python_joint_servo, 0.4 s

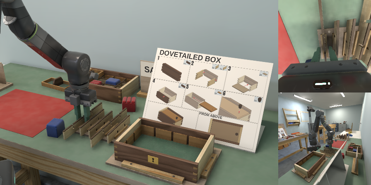R joints -40 36 99 0 45 -5, 433 225 874, 0 0 -100, 70 -71 0, 27. Torso joints 431. Base. Camera 284 -919 1504, 28 86 -42, 95 -32 -2
arm.servo_j([-0.694, 0.629, 1.733, -0.002, 0.780, -0.083])
arm.gripper.move(0.027)
torso.move(0.431)
base.move(0.000, 0.000, 0.000)

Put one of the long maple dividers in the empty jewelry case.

arm.gripper.move(0.000)
